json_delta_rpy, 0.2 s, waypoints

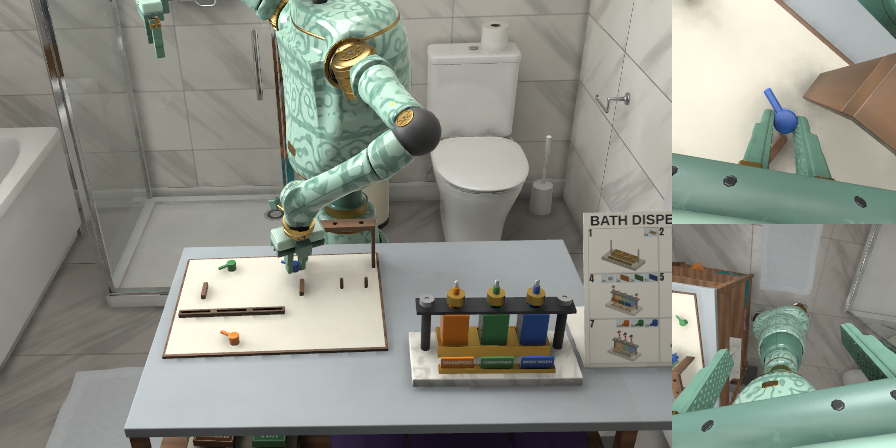R 443 -119 439, 0 0 -100, 0 -100 0, 110. L 273 379 47, 2 -28 -96, -100 -7 0, 21. Base. Camera 668 1741 1032, -29 -80 -53, -93 36 -3

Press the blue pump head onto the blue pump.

{"right": {"position": {"x": 0.1, "y": 0.1, "z": 0.0}}, "left": {"position": {"x": 0.4, "y": -0.1, "z": 2.0}, "grip": 0.10}, "base": {"forward": 0.1, "left": 0.0, "turn_left": 0.0}}
